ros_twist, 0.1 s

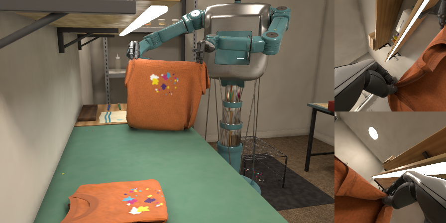R 635 -358 355, 78 36 -50, 46 21 86, 0, tips 17 36 125, 23 52 126, 3 50 125. L 550 -80 343, 63 2 -77, -77 -3 -63, 0, tips 15 -37 125, 21 -52 126, 5 -49 125. Base. Camera 1740 232 414, -90 -35 -24, -36 93 0

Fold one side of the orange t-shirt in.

right_twist: {linear: {x: 0.057, y: 0.008, z: -0.026}, angular: {x: -0.01, y: 0.05, z: 0.02}}
right_gripper: {position: 0.000}
right_thumb: {thumb_x: 0.000, thumb_y: 0.000, thumb_z: 0.000}
right_index: {index_x: 0.000, index_y: 0.000, index_z: 0.000}
right_middle: {middle_x: 0.000, middle_y: 0.000, middle_z: 0.000}
left_twist: {linear: {x: 0.052, y: 0.011, z: -0.026}, angular: {x: -0.01, y: 0.03, z: 0.05}}
left_gripper: {position: 0.000}
left_thumb: {thumb_x: 0.000, thumb_y: 0.000, thumb_z: 0.000}
left_index: {index_x: 0.000, index_y: 0.000, index_z: 0.000}
left_middle: {middle_x: 0.000, middle_y: 0.000, middle_z: 0.000}
cmd_vel: {linear: {x: 0.000, y: 0.000}, angular: {z: 0.00}}
